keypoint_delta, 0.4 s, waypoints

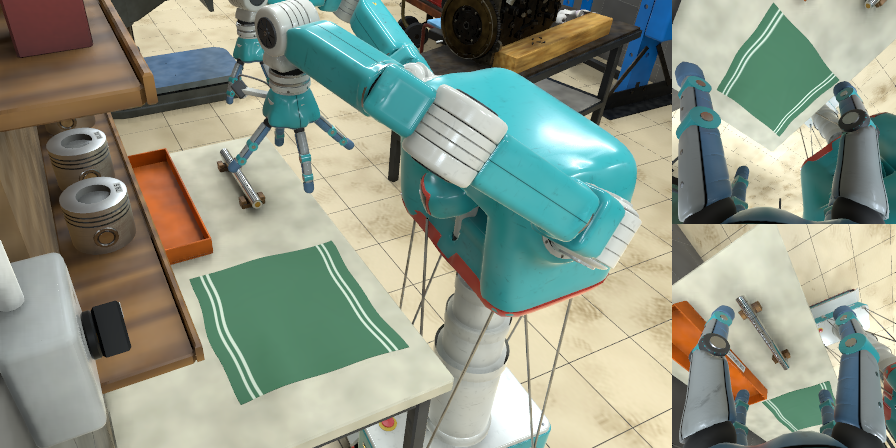R -176 604 1295, 2 100 -7, 69 -7 -72, 126, tips 0 -73 123, 72 0 123, 0 72 123, -72 0 123. L -63 505 826, 0 100 0, -37 0 93, 126, tips 0 73 123, 95 0 110, 0 -73 123, -95 0 110. Base. Camera 814, 1 60 80, 100 -1 0

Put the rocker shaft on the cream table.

R476532425459492463533511576r500500500 L500500500t500500500i502500498r499500500 B500500500
